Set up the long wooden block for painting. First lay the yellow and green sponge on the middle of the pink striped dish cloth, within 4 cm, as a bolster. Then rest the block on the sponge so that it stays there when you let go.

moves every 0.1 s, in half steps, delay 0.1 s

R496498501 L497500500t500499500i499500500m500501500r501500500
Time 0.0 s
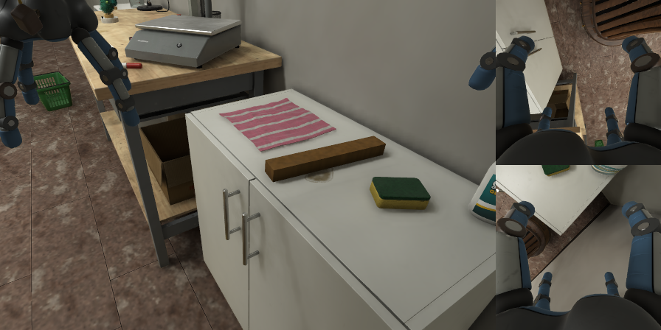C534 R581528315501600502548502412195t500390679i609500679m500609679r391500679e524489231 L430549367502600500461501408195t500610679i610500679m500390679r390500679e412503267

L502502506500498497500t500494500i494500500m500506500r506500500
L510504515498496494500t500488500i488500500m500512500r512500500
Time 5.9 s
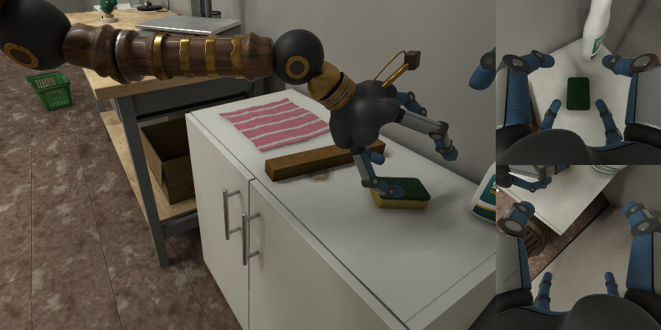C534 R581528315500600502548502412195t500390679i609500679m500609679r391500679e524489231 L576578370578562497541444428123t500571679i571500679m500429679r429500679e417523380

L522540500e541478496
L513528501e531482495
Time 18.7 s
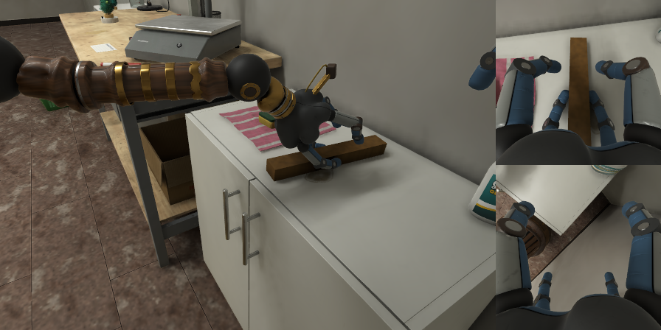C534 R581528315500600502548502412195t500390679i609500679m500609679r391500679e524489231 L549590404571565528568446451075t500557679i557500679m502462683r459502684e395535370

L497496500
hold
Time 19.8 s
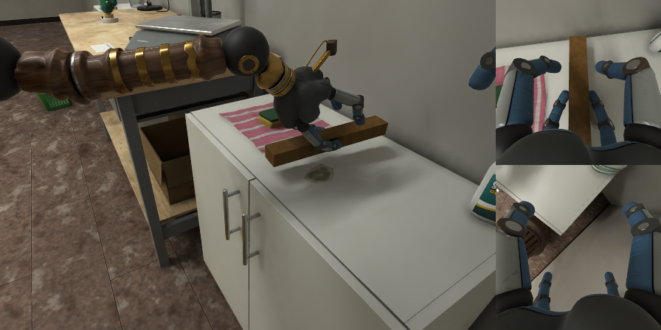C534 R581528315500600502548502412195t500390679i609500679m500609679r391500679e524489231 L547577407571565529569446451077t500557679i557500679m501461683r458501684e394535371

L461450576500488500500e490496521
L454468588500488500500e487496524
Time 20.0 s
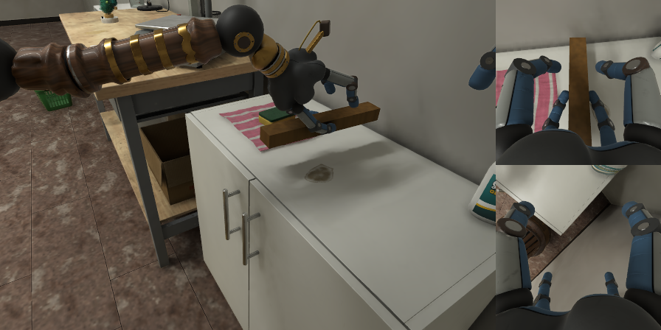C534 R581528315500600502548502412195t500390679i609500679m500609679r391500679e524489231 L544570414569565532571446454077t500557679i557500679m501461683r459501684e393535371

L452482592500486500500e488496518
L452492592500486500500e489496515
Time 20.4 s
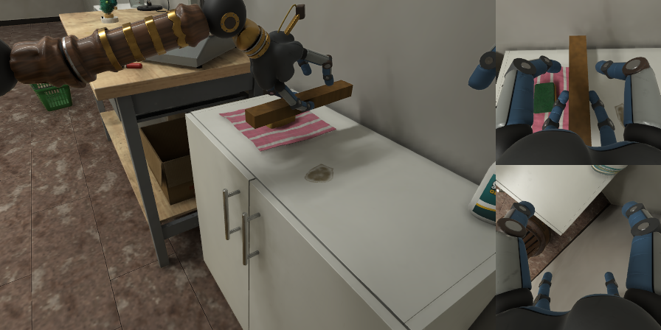C534 R581528315500600502548502412195t500390679i609500679m500609679r391500679e524489231 L534567435566565538575446462077t500557679i557500679m501461683r459501684e389535374

L454516588500488500500e494496519
L459526577500490500500e495494518
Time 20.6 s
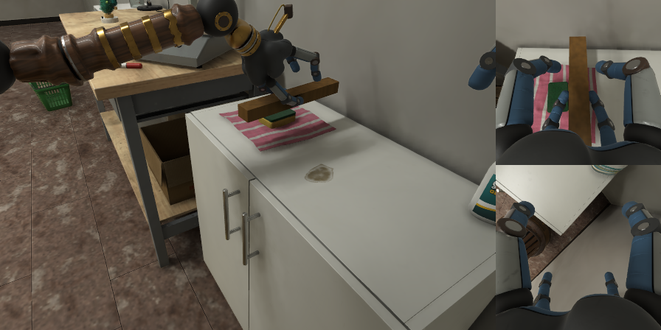C534 R581528315500600502548502412195t500390679i609500679m500609679r391500679e524489231 L528569445564565541577446465077t500557679i557500679m501461683r459501684e387535376

L466538560500492500500e496496515
L476538539
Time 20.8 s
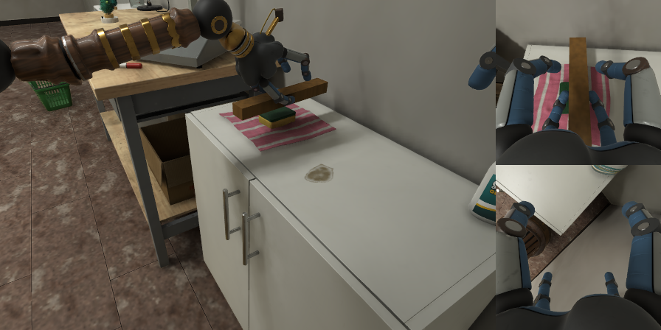C534 R581528315500600502548502412195t500390679i609500679m500609679r391500679e524489231 L524572453563565543578446468077t500557679i557500679m501461683r459501684e386535377

L485536520
L493528507
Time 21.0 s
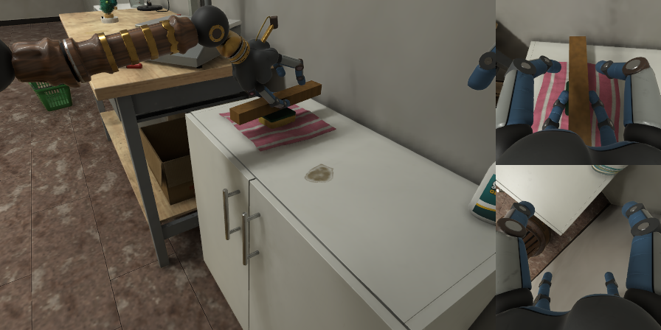C534 R581528315500600502548502412195t500390679i609500679m500609679r391500679e524489231 L522577457562565544578446469077t500557679i557500679m501461683r459501684e386535378

L496520501
L496510498
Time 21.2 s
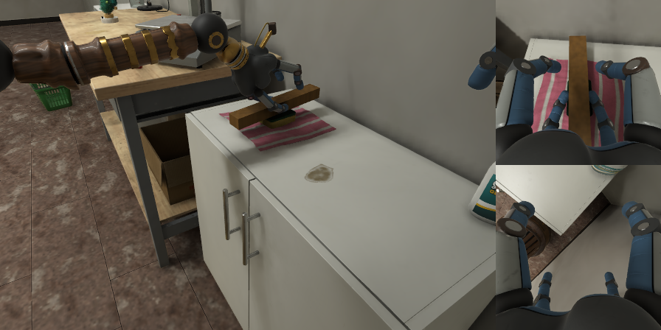C534 R581528315500600502548502412195t500390679i609500679m500609679r391500679e524489231 L522580458562565544578446469077t500557679i557500679m501461683r459501684e385535378

hold
hold
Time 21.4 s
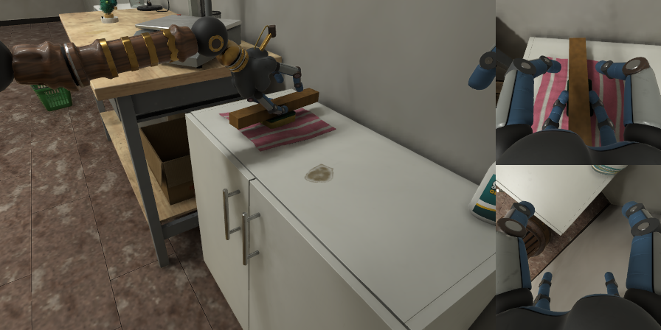C534 R581528315500600502548502412195t500390679i609500679m500609679r391500679e524489231 L522581458562565544578446469077t500557679i557500679m501461683r459502684e385535377

L499498498
hold
L497498500m500494500r493500500
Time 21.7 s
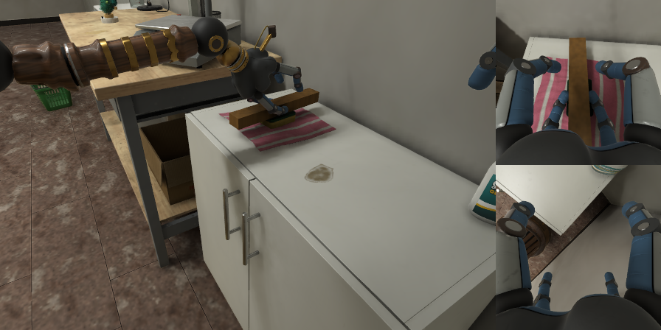C534 R581528315500600502548502412195t500390679i609500679m500609679r391500679e524489231 L522582458562565544578446469077t500557679i557500679m501461683r459502684e386535377

Lm500495499r494500499
Lm500495499
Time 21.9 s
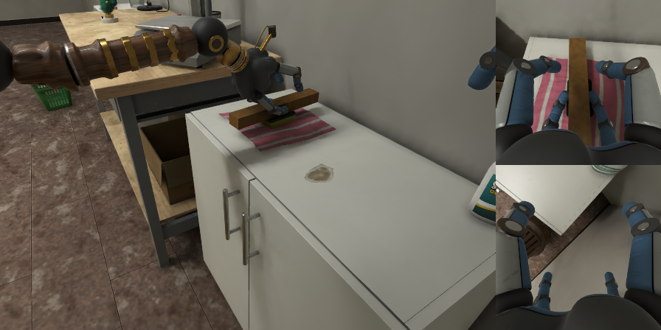C534 R581528315500600502548502412195t500390679i609500679m500609679r391500679e524489231 L522581458562565544578446469080t500557679i557500679m501457683r455501684e386535377

Lm499493500r491500500
Lm499495499r495499499
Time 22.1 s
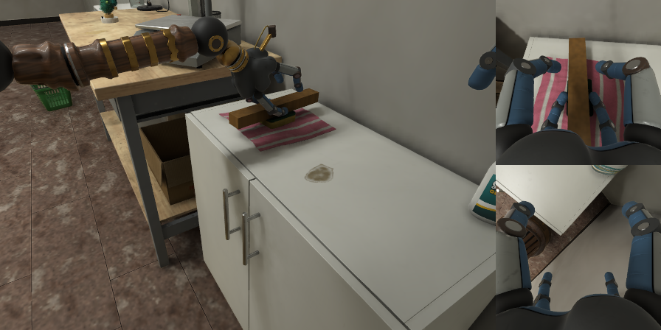C534 R581528315500600502548502412195t500390679i609500679m500609679r391500679e524489231 L522581458562565544578446469082t500557679i557500679m501456683r453502683e386535377

Lm499495499r495499499
Lm500495499r495499499
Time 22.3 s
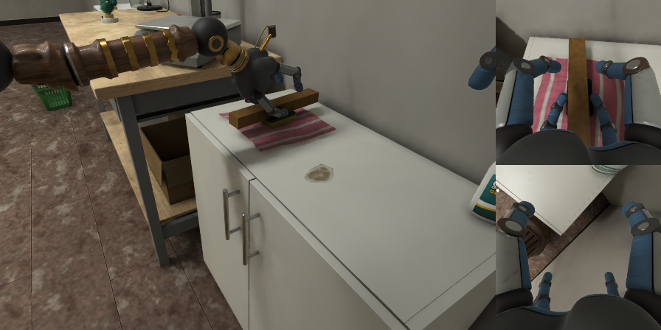C534 R581528315500600502548502412195t500390679i609500679m500609679r391500679e524489231 L522582458562565544578446469086t500557679i557500679m500451682r449501683e386535377

Lm500495498r495499498
Lm500495498r495499498
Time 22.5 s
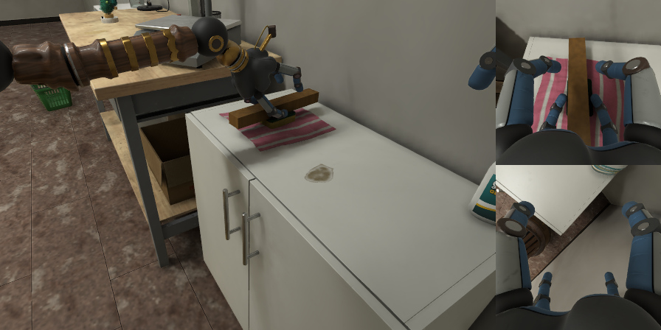C534 R581528315500600502548502412195t500390679i609500679m500609679r391500679e524489231 L522582458562565544578446469088t500557679i557500679m500449682r446500682e386535377

Lr497500498
Lm500498499r500500498
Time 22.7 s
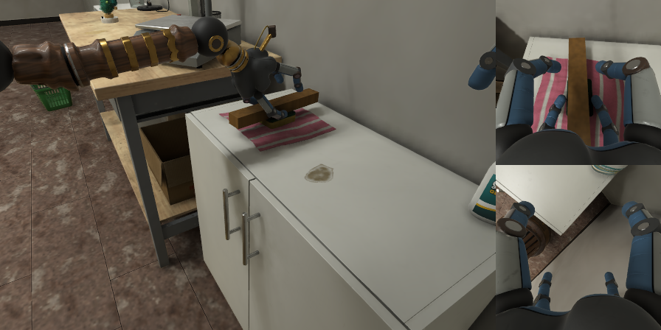C534 R581528315500600502548502412195t500390679i609500679m500609679r391500679e524489231 L522582458562565544578446469091t500557679i557500679m500446680r444500681e386535377

Lr502500498
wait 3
L499500498
hold
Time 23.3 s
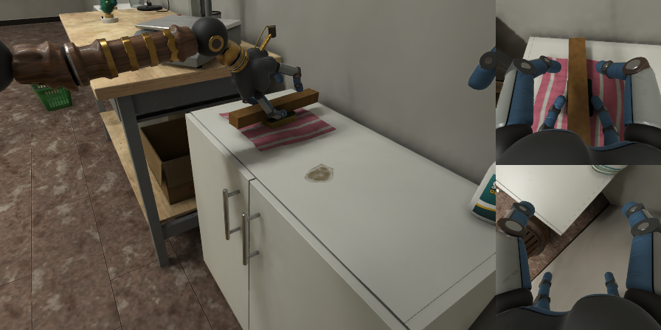C534 R581528315500600502548502412195t500390679i609500679m500609679r391500679e524489231 L522582458562565544578446469092t500557679i557500679m500445679r445500679e386535377

hold
hold
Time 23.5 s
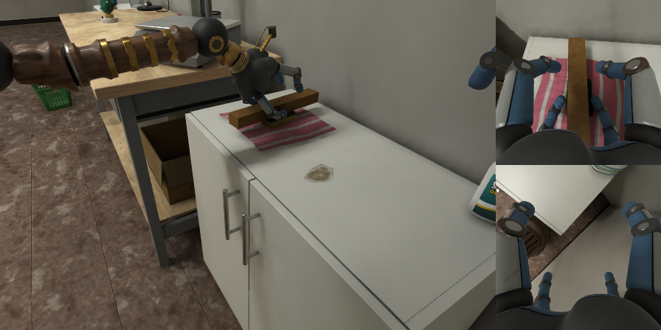C534 R581528315500600502548502412195t500390679i609500679m500609679r391500679e524489231 L522582458562565544578446469092t500557679i557500679m500445679r445500679e386535377

L497488500
L496476498
